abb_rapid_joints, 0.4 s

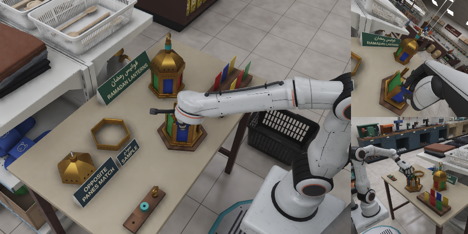R joints -25 -2 115 -68 84 79, 531 50 134, 3 -7 -100, 48 -88 7, 14, tips 21 49 176, 34 84 178, 9 84 178, -14 58 87, -31 57 79. Torso joints 385. Base. Camera 155 743 1059, 34 -57 -75, -83 -56 5
MoveAbsJ [-24.5,-2.3,115.4,-68.3,83.6,78.5], vmax, fine, tool0;
g_MoveTo 13.7;
Set_thumb [21.3,49.0,176.0];
Set_index [33.8,84.3,178.1];
Set_middle [9.1,83.8,177.9];
Set_ring [-14.5,58.0,86.6];
Set_little [-31.1,56.6,78.5];
Set_torso [384.5];
Set_base [0.0,0.0,0.0];

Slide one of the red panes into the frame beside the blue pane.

MoveAbsJ [-20.2,-8.4,114.2,-65.8,80.9,65.8], vmax, fine, tool0;
g_MoveTo 14.0;
Set_thumb [21.4,48.8,176.1];
Set_index [33.8,83.9,178.2];
Set_middle [9.0,83.9,177.9];
Set_ring [-13.5,56.0,91.6];
Set_little [-29.8,55.7,84.2];
Set_base [-0.1,0.0,0.0];
